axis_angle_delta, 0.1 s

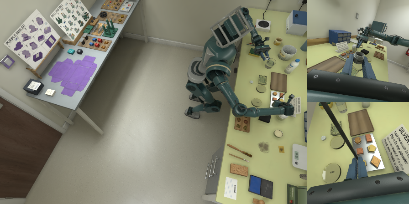R 540 -240 884, 1 71 -70, 100 0 1, 5. L 401 85 975, 43 -90 -6, -90 -43 0, 24. Base. Camera -57 -1132 2184, -22 42 -88, 94 32 -8

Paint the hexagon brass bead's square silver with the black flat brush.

right position: 1.2 0.0 0.0; rotation: -0.45 0.74 0.51 0.1; gripper: 0.0
left position: 0.0 0.0 0.0; gripper: 0.0
base: 0.0 0.0 0.0
